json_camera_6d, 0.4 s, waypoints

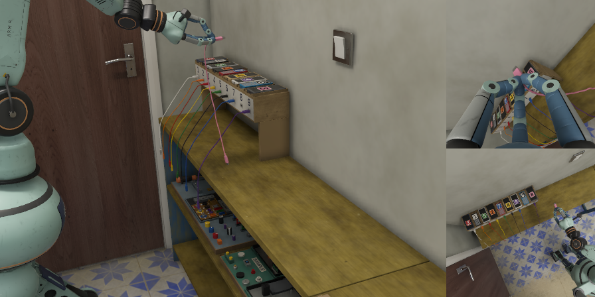R -39 -329 1504, 89 20 41, -30 93 21, 0, tips 0 -4 146, 8 3 147, -7 2 147. Base. Camera 1460, -5 -93 -37
{"arm": {"position": [-0.039, -0.329, 1.504], "rotation": [0.336, 0.310, -0.889, -0.303, 0.930, 0.210], "gripper": 0.000, "thumb": [0.000, -0.004, 0.146], "index": [0.008, 0.003, 0.147], "middle": [-0.007, 0.002, 0.147]}, "base": [0.000, 0.000, 0.000]}

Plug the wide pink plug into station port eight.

{"arm": {"position": [-0.038, -0.328, 1.503], "rotation": [0.334, 0.313, -0.889, -0.305, 0.928, 0.212], "gripper": 0.000, "thumb": [0.000, 0.000, 0.144], "index": [-0.001, -0.001, 0.142], "middle": [0.002, -0.001, 0.143]}, "base": [-0.010, 0.032, 0.000]}
